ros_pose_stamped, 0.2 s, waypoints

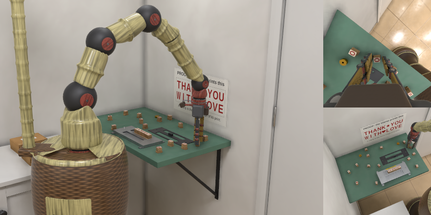R 409 -464 34, 0 1 -100, -99 16 0, 34. Camera -1448 -416 723, 96 7 -28, 7 -100 1
pose: {position: {x: 0.4086, y: -0.4641, z: 0.0340}, orientation: {x: -0.648, y: 0.762, z: 0.004, w: 0.002}}
gripper: {position: 0.0341}

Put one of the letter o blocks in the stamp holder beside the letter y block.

pose: {position: {x: 0.4085, y: -0.4638, z: 0.0341}, orientation: {x: -0.648, y: 0.762, z: 0.004, w: 0.002}}
gripper: {position: 0.0101}
